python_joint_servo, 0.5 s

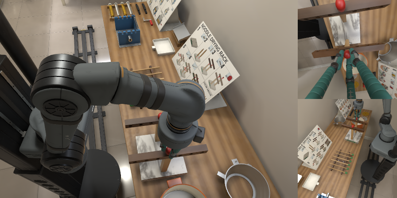R joints 53 -61 10 104 -21 77 29, 466 -83 269, 0 1 -100, 69 72 1, 24. Torso joints 797. Base. Camera 384 -323 900, 1 58 -82, 100 4 3
arm.servo_j([0.933, -1.061, 0.183, 1.818, -0.364, 1.338, 0.511])
arm.gripper.move(0.024)
torso.move(0.797)
base.move(0.000, 0.000, 0.000)

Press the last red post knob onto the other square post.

arm.servo_j([0.988, -1.131, 0.222, 1.811, -0.351, 1.299, 0.540])
arm.gripper.move(0.000)
